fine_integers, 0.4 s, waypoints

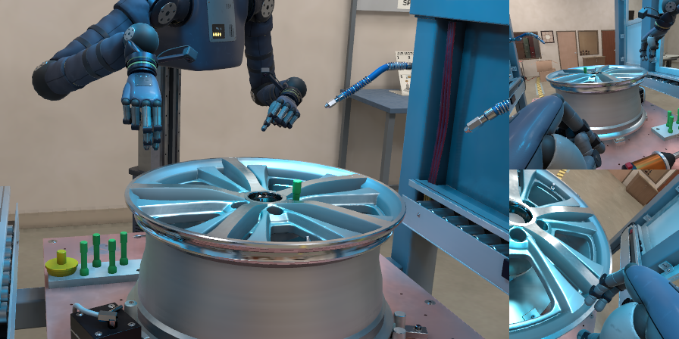R 376 -562 332, 5 -4 -100, 71 -70 7, 29, tips 15 25 125, 24 69 126, 6 69 125, -10 40 65, -21 39 59. L 304 -32 268, -14 -71 -69, -71 56 -43, 0, tips 21 -44 80, 17 -47 124, 6 -44 74, -10 -40 66, -22 -39 60. Base. Camera 1280 -1537 648, -54 80 -27, 82 57 5
37580,-56197,33211,28474,11813,512,2950,1465,2459,12473,2364,6874,12587,616,6942,12545,-971,3985,6548,-2139,3945,5934,30380,-3192,26815,9281,-23801,9187,0,2094,-4385,8034,1737,-4670,12416,628,-4372,7414,-999,-4009,6650,-2246,-3900,6014,0,0,0

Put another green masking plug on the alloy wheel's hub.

30222,-57026,27540,28313,10868,690,2995,1477,2448,12475,2362,6884,12589,614,6954,12548,-974,3990,6562,-2085,3952,5874,30386,-3186,26812,9295,-23810,9185,0,2141,-4407,8008,1711,-4729,12457,605,-4399,7425,-1001,-4009,6640,-2219,-3873,6092,0,-4,-3
